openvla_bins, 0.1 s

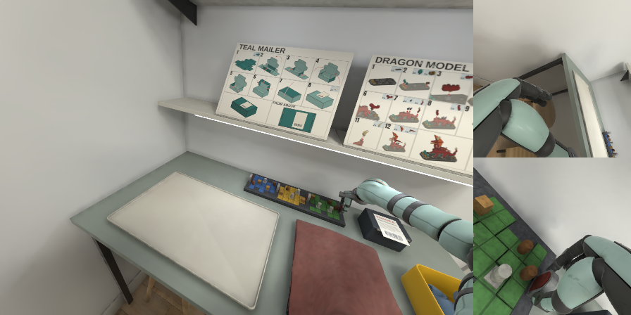R 475 223 707, -10 87 49, 39 -41 82, 18, tips 12 18 105, 12 60 106, 5 37 53. L -326 427 1, 62 -45 64, 71 -4 -71, 81, tips 13 10 103, 18 -89 104, 3 -90 105. Base. Head -33 18. Camera 524, 12 -86 -49

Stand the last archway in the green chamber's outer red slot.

128 128 128 128 128 128 64 128 127 128 128 129 128 128 128 128 128 128 128 128 128 128 255 128 128 128 128 128 128 128 128 128 128 128 128 128 128
